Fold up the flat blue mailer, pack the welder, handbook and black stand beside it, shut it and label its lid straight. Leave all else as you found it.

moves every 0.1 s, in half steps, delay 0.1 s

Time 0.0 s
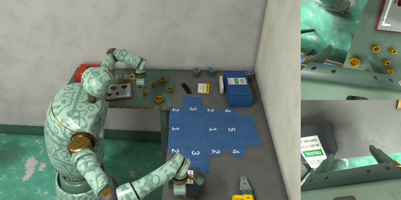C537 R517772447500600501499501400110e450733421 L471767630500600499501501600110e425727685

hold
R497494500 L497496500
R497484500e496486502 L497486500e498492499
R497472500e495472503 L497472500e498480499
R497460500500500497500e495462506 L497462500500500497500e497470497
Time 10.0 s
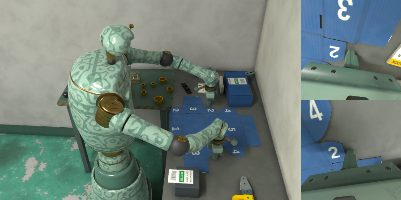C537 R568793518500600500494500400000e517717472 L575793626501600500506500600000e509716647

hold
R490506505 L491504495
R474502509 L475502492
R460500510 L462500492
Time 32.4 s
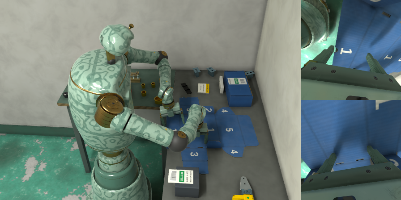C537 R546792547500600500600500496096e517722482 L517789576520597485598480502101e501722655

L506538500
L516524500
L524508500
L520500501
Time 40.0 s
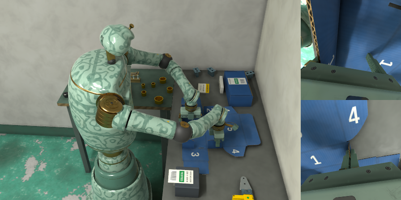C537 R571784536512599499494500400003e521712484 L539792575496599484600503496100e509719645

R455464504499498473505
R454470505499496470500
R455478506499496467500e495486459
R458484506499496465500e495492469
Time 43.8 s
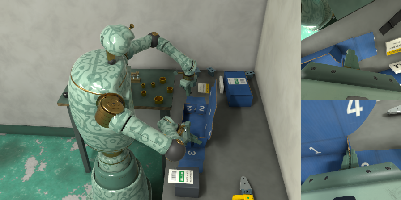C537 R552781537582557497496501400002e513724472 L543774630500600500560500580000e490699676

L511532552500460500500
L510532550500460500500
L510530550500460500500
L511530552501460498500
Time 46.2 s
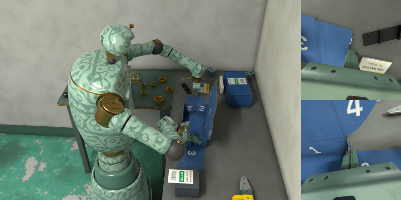C537 R552781537582557497496501400002e513724472 L558793651501600501515499599000e495708669

hold
L499490492
L501476493
L500458487
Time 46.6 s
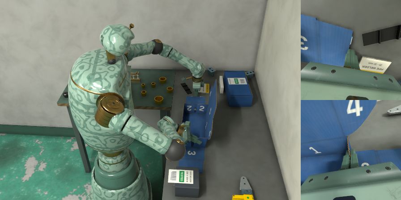C537 R552781537582557497496501400002e513724472 L558791651500600501516499599000e495707670

L500446479496500502500
L498444469485500503500
L495450459471500504500
L493462449462500504500
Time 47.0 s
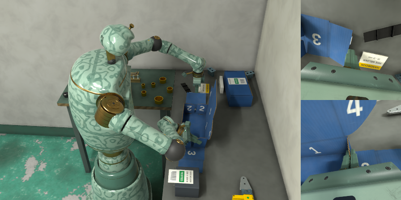C537 R552781537582557497495501400002e513724472 L558780646499600492515508598000e493703673

L492476441459500507500
L490508431458500506500
L492536433458500506500
L494556458464500506500
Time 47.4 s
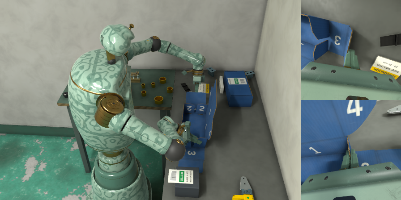C537 R552781537582557497495501400002e513724472 L556780634495593464514536592000e493707672

L497554482466500506500
L498516487468500504500
L497472479471500504536e499502502
L498454472473500504500e498492506
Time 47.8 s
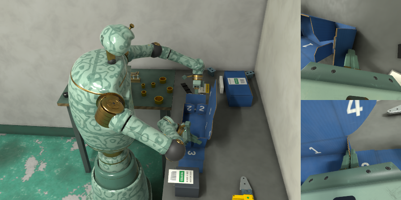C537 R552781537582557497495501400002e513724472 L555784631492583444512557582006e493712670

L498460472476500503540e499496504
L498476472482500503536
L496486471487500502540
L496498468493500502524
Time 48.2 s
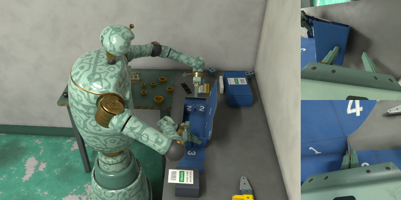C537 R552781537582557497495501400002e513724472 L554778625490574434511567573086e493712670

L496504462497500500490
L494494442507500498500
L491482424518500497486
L492478433528500498500
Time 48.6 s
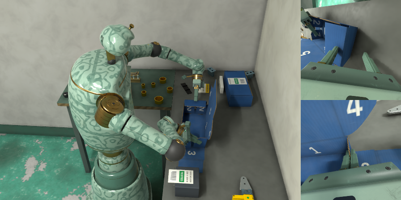C537 R552781537582557497495501400002e513724472 L552775612491578438512563577065e493711671

L496480455534500494500
L502486467535498490500
L503494469534496485496
L505504470534494482500
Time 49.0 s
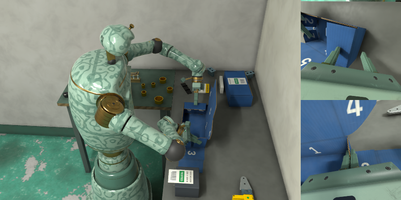C537 R552781537582557497495501400002e513724472 L552773605497590457514543589060e496705670

L505510473534494482500e526476482
L509522484534494479500
L511536496534496476492
L513544506534496476500
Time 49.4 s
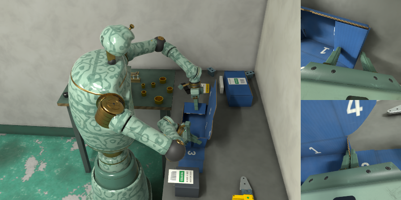C537 R552781537582557497495501400002e513724472 L553778602515597482515516598053e501702666

L515546507529498475488
L518544510520498470500
L518540507510500467481
L514528512507500477500
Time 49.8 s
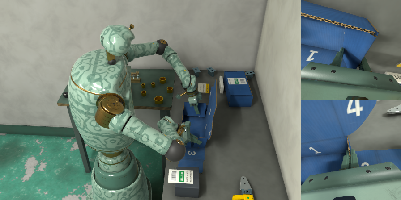C537 R552781537582557496495501400002e513724471 L556785604534594495515500599024e502706664

R497516503 L505520507508500491496
L504514517513500498500
L503510521514500499500
L504506520
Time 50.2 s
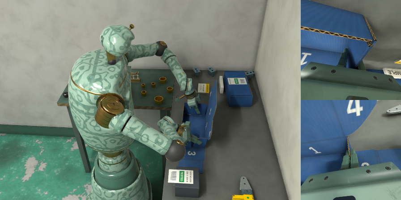C537 R551781537582557497495501400002e513724472 L557787606538592501516493598020e502708663

L504502514506498500500
L503502508
hold
hold
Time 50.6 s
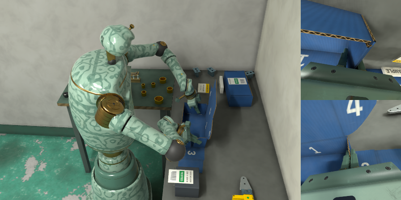C537 R551781537582557497495501400002e513724472 L557788607538592502515492598020e502708663

hold
L503512505
L502522504
L500526506
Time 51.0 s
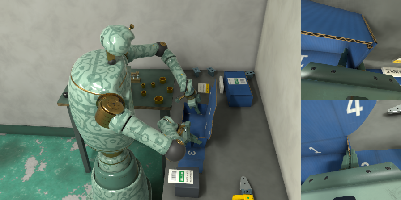C537 R551781537582557497496501400002e513724472 L557789607539592502515492598020e502709662

L500530506
L502538504
L500544503
L502542504501500498500
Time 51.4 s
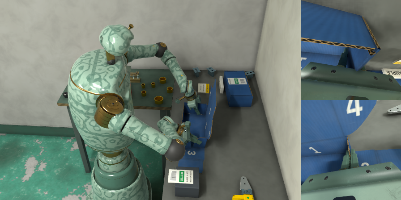C537 R551781537582557497496501400002e514724472 L557790607537593502516492598020e502709662

L502540504
hold
hold
hold
